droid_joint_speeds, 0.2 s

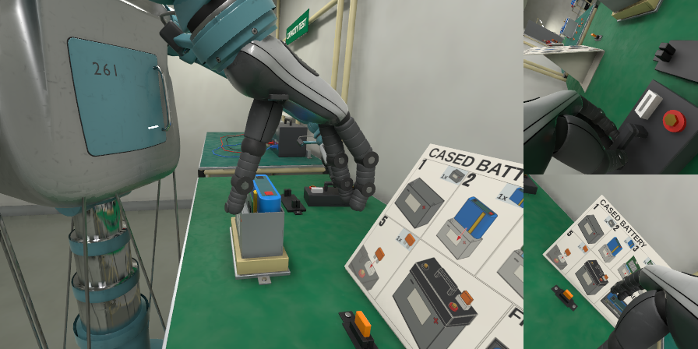R joints 85 53 -90 108 -113 51 -152, 507 -180 253, 0 0 -100, 83 56 0, 96, tips 15 -12 123, 21 106 124, 4 106 125. L joints 57 61 -83 48 144 -49 -120, 486 504 72, 28 12 -95, -38 93 0, 10, tips 15 -34 124, 21 -59 125, 4 -59 125. Torso joints 386. Base. Camera 561 -426 345, -33 90 -27, 94 35 2

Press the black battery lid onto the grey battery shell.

[0.00, 0.00, 0.00, 0.01, 0.00, 0.00, 0.00, 0.00, 0.000, 0.000, 0.000, 0.000, 0.000, 0.000, 0.000, 0.000, 0.000, 0.15, 0.26, -0.04, 0.43, -0.18, 0.08, 0.31, 1.00, 0.000, 0.000, 0.000, 0.000, 0.000, 0.000, 0.000, 0.000, 0.000, 0.000, 0.000, 0.000, 0.00]
